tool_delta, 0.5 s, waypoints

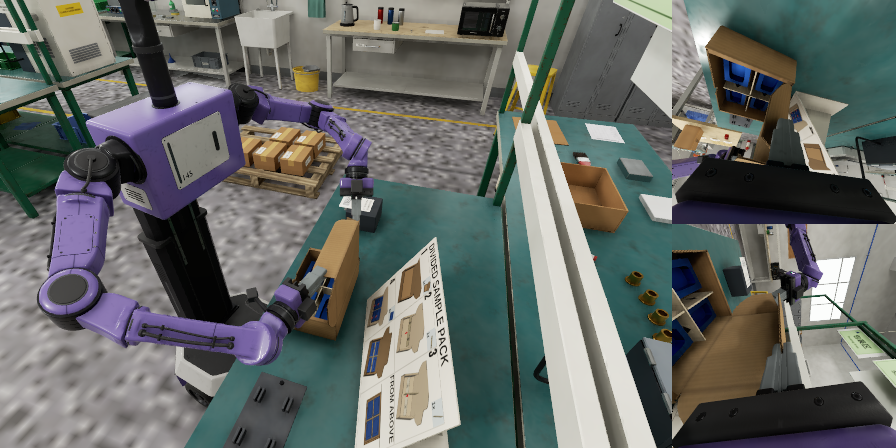R -40 600 553, 54 -3 84, -11 -99 3, 2. L 55 635 789, -1 77 -64, 100 -1 -3, 0. Base. Camera 820, 0 63 77, 100 0 0

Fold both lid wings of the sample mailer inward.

R495482503486500442524 L489487510486500483500 B500500500
